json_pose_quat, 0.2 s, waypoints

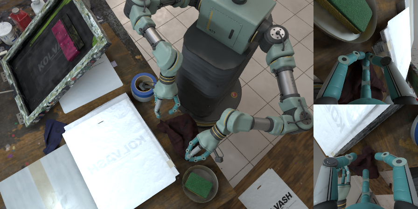R 591 43 100, 40 23 -89, -90 -10 -43, 50, tips 0 -33 147, 29 17 146, -28 16 147. L 656 237 33, 71 -21 -67, 66 -10 74, 0, tips 0 7 147, 10 -4 146, -5 -2 147. Camera 901 269 1029, -31 -26 -91, -64 77 0
{"right": {"position": [0.591, 0.043, 0.100], "rotation": [0.224, -0.737, 0.632, -0.082], "gripper": 0.050, "thumb": [0.000, -0.033, 0.147], "index": [0.029, 0.017, 0.146], "middle": [-0.028, 0.016, 0.147]}, "left": {"position": [0.656, 0.237, 0.033], "rotation": [0.335, 0.705, 0.581, 0.230], "gripper": 0.000, "thumb": [0.000, 0.007, 0.147], "index": [0.010, -0.004, 0.146], "middle": [-0.005, -0.002, 0.147]}}

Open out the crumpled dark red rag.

{"right": {"position": [0.592, 0.042, 0.105], "rotation": [0.212, -0.736, 0.638, -0.074], "index": [0.029, 0.016, 0.146], "middle": [-0.029, 0.017, 0.146]}, "left": {"gripper": 0.005, "thumb": [0.000, -0.008, 0.139], "index": [-0.007, 0.004, 0.136], "middle": [0.013, 0.008, 0.134]}}
